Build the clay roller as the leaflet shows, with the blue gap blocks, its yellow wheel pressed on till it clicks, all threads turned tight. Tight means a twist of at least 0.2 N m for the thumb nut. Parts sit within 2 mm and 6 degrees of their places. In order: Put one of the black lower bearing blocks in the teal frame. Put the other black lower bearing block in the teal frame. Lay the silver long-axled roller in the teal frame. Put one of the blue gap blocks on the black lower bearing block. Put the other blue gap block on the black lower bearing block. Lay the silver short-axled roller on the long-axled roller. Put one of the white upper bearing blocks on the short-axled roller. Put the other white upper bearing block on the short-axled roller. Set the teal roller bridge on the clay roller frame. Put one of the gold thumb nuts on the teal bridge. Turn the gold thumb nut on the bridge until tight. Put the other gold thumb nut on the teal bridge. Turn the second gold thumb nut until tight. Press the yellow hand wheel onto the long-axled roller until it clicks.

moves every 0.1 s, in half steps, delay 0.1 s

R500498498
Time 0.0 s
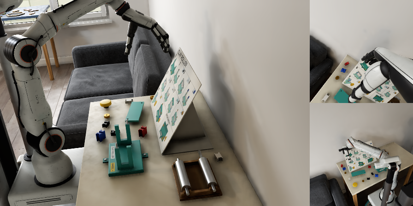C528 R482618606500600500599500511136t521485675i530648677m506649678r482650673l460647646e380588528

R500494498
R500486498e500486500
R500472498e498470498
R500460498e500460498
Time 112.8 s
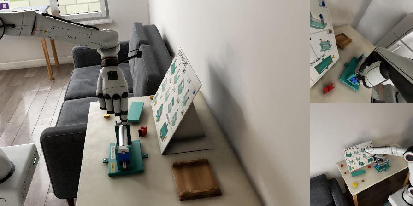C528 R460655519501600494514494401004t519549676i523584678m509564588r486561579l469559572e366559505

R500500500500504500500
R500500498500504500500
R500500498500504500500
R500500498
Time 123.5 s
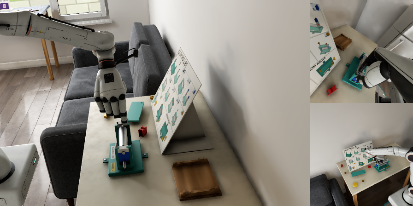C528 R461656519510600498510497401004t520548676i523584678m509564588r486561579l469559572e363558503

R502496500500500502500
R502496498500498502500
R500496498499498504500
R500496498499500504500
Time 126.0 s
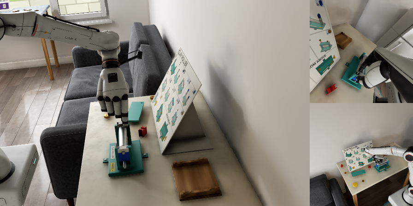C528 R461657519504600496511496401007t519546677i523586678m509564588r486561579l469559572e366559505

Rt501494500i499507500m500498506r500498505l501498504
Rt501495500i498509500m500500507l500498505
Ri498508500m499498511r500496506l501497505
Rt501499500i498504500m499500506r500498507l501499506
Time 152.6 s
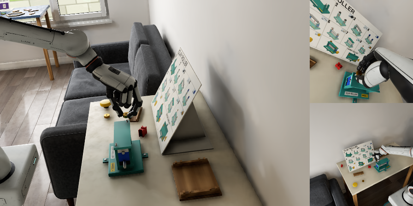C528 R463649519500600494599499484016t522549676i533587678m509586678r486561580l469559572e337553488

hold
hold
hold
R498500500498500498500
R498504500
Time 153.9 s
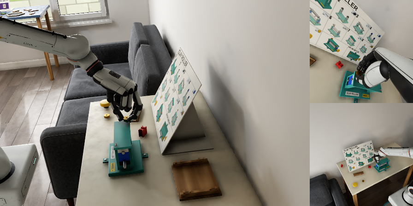C528 R462653520501600491599497485016t522549676i533587678m509585678r486561580l469559572e338553488

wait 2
Rt500505499i500498500m500498499
Rt499500500i500500501m500499500
Rt500499500i500501500m500501500
Rt500499500i500502499m500502500
Rt500498500i500503500m500503500
Rt500497500i500503500m500503500
Rt500493500i500505500m500505500r500497504l501498504
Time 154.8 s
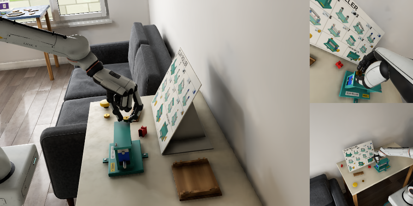C528 R462653519501600491599497485022t521546677i534590678m509588678r486561580l469559572e339553488

Rt500495500i500503500r500496505l501498505
Rm500503500r500497509l501498508
Rt500499500r500499507l501499506
R509498504506500497500r500500506l500500504
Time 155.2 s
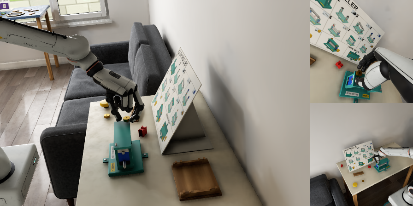C528 R462653519501600491599497485031t521541677i534593678m509593678r486557588l469556579e339553488

R529498513515500493500l500500502
R543498513515500493500r500500503l500500502
R547498502l501500502
R542498486t500507499l501500502
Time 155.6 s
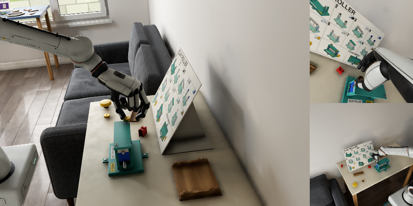C528 R469653522504600499599496484039t522532678i534593678m509593678r486557593l469556583e341553490

R533500468t497510498r500500501l501499501
R510500455t494509498
R486498454t490507498
R466498468t491499500
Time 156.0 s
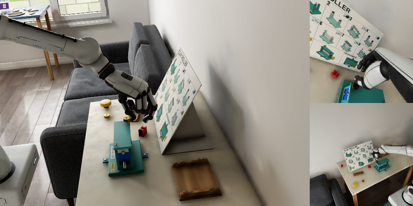C528 R474653517505600499599495484026t524546675i534593678m509593678r486557594l470555584e346553491

R455500488t495497501
R459498511t499495501
R471498530500500500500t502496501
R491500538t505495501
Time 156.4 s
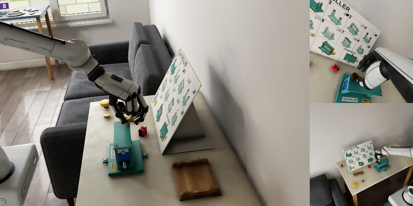C528 R466653515506600499599494484028t515543676i534593678m509593678r486557594l470555584e337553488

R511500539t507497501
R529500527t508500500
R542498509t507505500
R543498488t504508499
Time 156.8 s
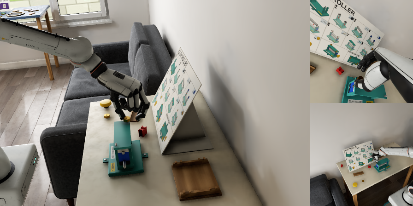C528 R469653522505600499599495484040t523532678i534593678m509593678r486557594l470555584e341553489

R533498468t500510498
R513498457t496509498
R488498455t491507499
R466498468t489501500
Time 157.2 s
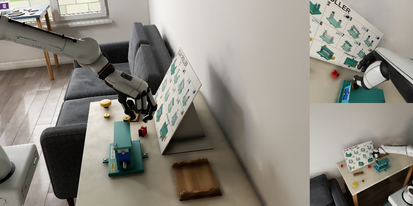C528 R474653517505600499599495484027t529545675i534593678m509593678r486557594l470555584e345553491

R455500488t492496501
R459500509t494491502
R471500530t498490502
R491500538t501490502
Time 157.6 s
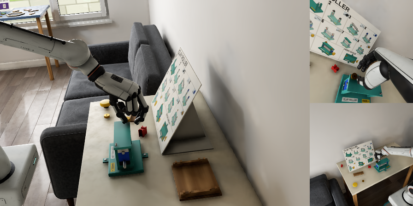C528 R466652515506600499599494484026t516546675i534593678m509593678r486557594l470555584e337553488

R511500539t505493502
R527502528t508498501
R540500509t509503500
R541500489t507509499
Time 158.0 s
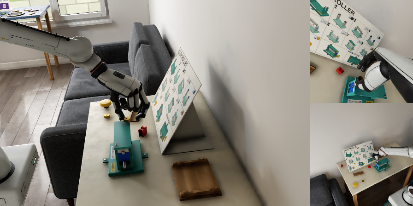C528 R469653522505600499599495484043t519529678i534593678m509593678r486557594l470555584e341553489

R533498470t502513498
R515498457t497515498
R488500455t492511498
R467498465
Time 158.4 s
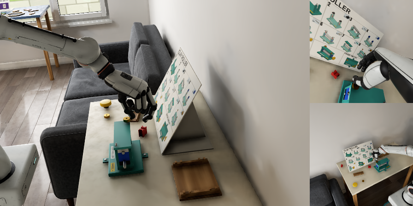C528 R474653517505600499599495484027t531545676i534593678m509593678r486557594l470555584e345553491

R457500487t490497500
R459500509t492491502
R469498528t495489502
R488500537t500489502
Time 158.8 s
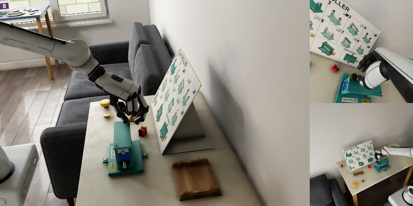C528 R466652515506600499599494484024t516548675i534593678m509593678r486557594l470555584e338553488

R509502541t504491502
R528504530t507495502
R543504511t510501501
R543504488t509508500
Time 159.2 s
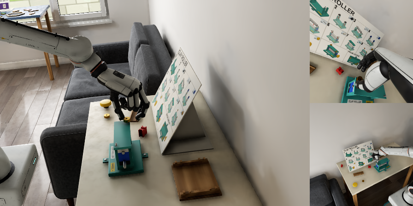C528 R469652522505600499599495484043t517528678i534593678m509593678r486557594l470555584e341553489

R533502470t504513498
R515498457t498515498
R495498458t493512498
R485498464t486509498
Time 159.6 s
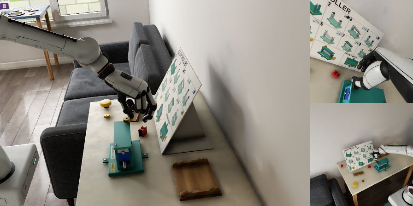C528 R474653518505600500599495483030t535542676i534593678m509593678r486557594l470555584e345553491

R482500479t488500500
R488500490t491496501
Rt498495501
Rt502495501
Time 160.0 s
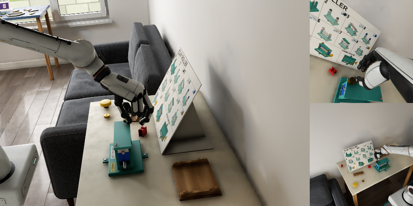C528 R472653513505600499599495484027t518544676i534593678m509593678r486557594l470555584e342553489

R500498500
hold
Rt502498500
R496498501
R478498502
R463498509t503497501
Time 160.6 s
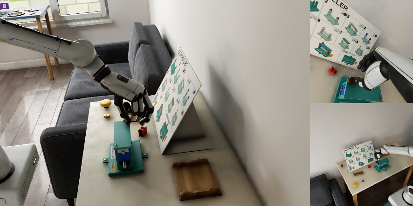C528 R472653513505600499599495484030t520542676i534593678m509593678r486557594l470555584e342553489

R463498523t503494502
R478500535t504494502
R501502540t505496501
R521502535t505499500
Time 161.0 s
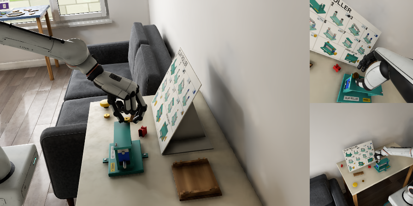C528 R465652518506600499599494484034t519538677i534593678m509593678r486557594l470555584e337553488

R536500518t504503499
R542500498t502505499
R536500475t500507499
R521498460t497508499
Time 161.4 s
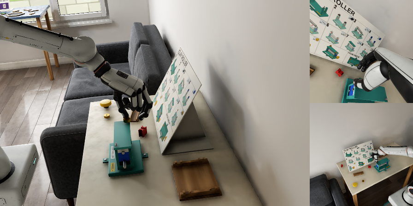C528 R472653522505600499599495484039t526533678i534593678m509593678r486557594l470555584e344553491

R498498456t493507499
R476498458
R457500477t490499500
R453500498t492494501
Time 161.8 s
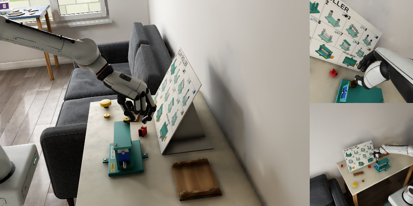C528 R473653515505600499599495484024t526548675i534593678m509593678r486557594l470555584e343553490

R463500519t495492501
R478500535t499491501
R499500539t502493501
R521502535t505496501
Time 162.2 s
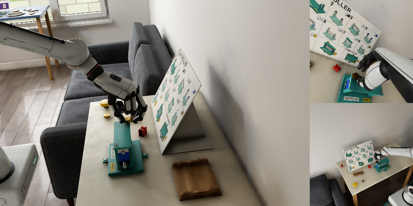C528 R465653518506600499599494484031t514541676i534593678m509593678r486557594l470555584e337553488

R536502518t507500501
R544500498t507506500
R543500478t508513499
R536502461t507522498
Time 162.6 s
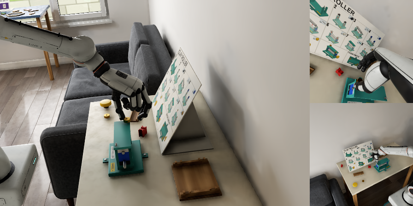C528 R471653522504600499599496484051t517521678i534593678m509593678r486557594l470555584e344553490

R512504451t504533497
R487504452t498542496
R467506465t492547494
R459506485t487546492
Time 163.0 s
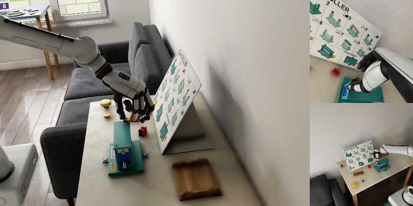C528 R471652516503600501599497483055t538516679i534593678m509593678r486557594l470555584e343553490

R467508510t485542490
R483508530t490531490
R489508528499498504500t497514495
R493506516501500508500t503505499
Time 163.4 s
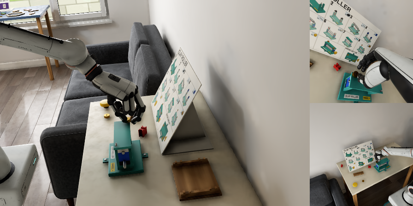C528 R464653517505600499599495484013t516558671i534593678m509593678r486557594l470555584e336553488

R497504507t505499501
R499504504t506493503
Rt507489504
R498506502t509485505
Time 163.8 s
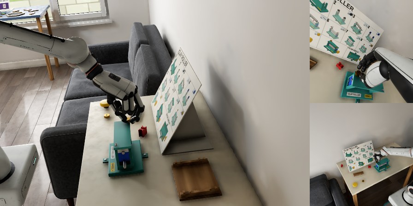C528 R463653519501600500599499484010t512562670i534593678m509593678r486557594l470555584e337553488

Rt511483506
R498510500500500502500t512482506
Rt510483505
Rt504492502
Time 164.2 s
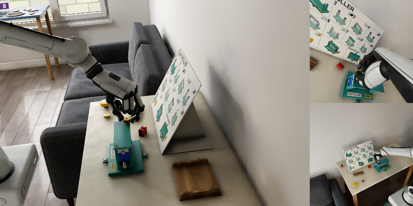C528 R463653519501600500599499484027t523544676i534593678m509593678r486557594l470555584e337553488

Rt497503500i500497500m500498500
R498500498t495508499i500495500m500495500
Rt495508499i500494500
Rt498506500i500494500m500495500
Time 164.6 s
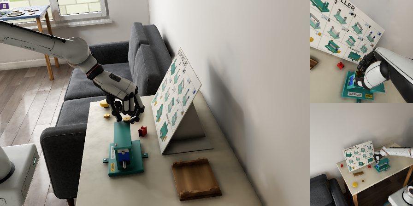C528 R463654519501600500599499484027t524542677i534590678m509591678r486557594l470555584e337553488

Rt499504500i500494500m500495500
Rt499499500i500499500m500495500
Rt500506498i499495498m500498499
Rt501520493i498489496m499493496r500501497l500501497
